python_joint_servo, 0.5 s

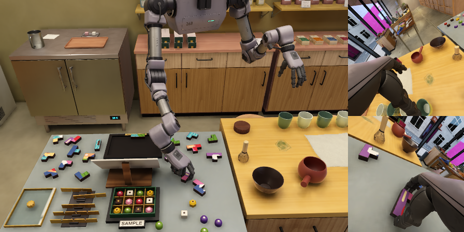R joints 20 10 61 40 -57 -55, 547 -293 20, 0 0 -100, 78 63 0, 71, tips 15 3 124, 24 89 125, 5 89 125, -11 40 65, -27 38 58. L joints -1 22 137 17 -97 16, 419 321 311, 0 0 -100, -100 0 0, 96, tips 15 12 123, 26 -105 124, 5 -106 125, -16 -106 122, -40 -102 103. Torso joints 607. Base. Camera 1367 -635 953, -77 29 -57, 36 93 -1
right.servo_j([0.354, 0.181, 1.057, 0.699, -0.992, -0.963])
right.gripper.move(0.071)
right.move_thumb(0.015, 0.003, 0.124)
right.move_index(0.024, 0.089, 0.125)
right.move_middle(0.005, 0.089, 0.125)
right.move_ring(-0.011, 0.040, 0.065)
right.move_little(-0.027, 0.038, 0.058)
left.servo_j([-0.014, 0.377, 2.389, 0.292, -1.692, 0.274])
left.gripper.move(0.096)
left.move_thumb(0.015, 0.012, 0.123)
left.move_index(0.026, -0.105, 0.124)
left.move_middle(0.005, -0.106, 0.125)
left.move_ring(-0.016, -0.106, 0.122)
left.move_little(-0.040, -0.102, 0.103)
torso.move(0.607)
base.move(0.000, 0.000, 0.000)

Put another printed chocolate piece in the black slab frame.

right.servo_j([0.324, 0.190, 1.171, 0.676, -1.056, -0.899])
right.gripper.move(0.055)
right.move_thumb(0.016, 0.012, 0.124)
right.move_index(0.023, 0.082, 0.125)
right.move_middle(0.005, 0.084, 0.125)
right.move_ring(-0.011, 0.040, 0.059)
right.move_little(-0.027, 0.038, 0.054)
